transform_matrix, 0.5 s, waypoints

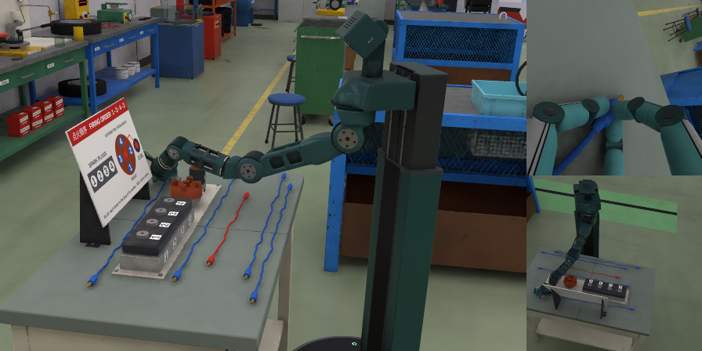R 577 -497 868, -19 -81 -56, -91 -7 42, 8, tips 0 -15 151, 6 3 148, -13 8 151. Base. Camera 798 1685 1659, -24 -91 -34, -97 25 3
matrix: 0.376 -0.906 -0.192 0.577 -0.584 -0.071 -0.809 -0.497 0.719 0.416 -0.556 0.868; gripper: 0.008; thumb: 0.000 -0.015 0.151; index: 0.006 0.003 0.148; middle: -0.013 0.008 0.151
base: 0.000 0.000 0.000

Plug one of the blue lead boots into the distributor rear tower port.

matrix: 0.292 -0.944 -0.152 0.578 -0.718 -0.112 -0.687 -0.477 0.631 0.310 -0.711 0.928; gripper: 0.000; thumb: 0.000 0.001 0.142; index: -0.006 -0.003 0.140; middle: 0.009 -0.006 0.136
